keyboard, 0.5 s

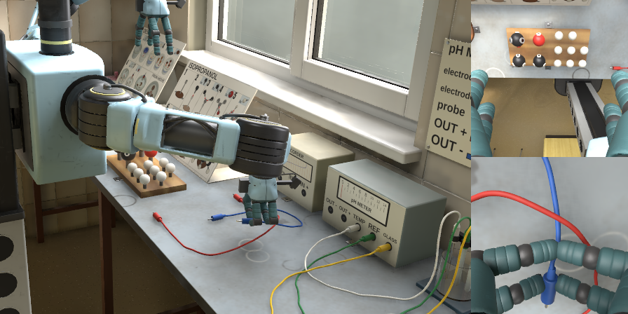R 88 631 1196, -1 100 0, 20 0 -98, 0, tips 19 1 106, 19 12 105, -19 12 108, -19 -11 108. L -206 286 1556, 0 100 0, 52 0 -86, 112, tips 19 66 131, 19 -66 131, -19 -66 131, -19 66 131. Base. Camera 663, 2 36 93, 100 -5 0

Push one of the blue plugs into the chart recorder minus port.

R> d5 r12 w39 i1 e36 j3 index 0 -1 0 middle 0 -1 0
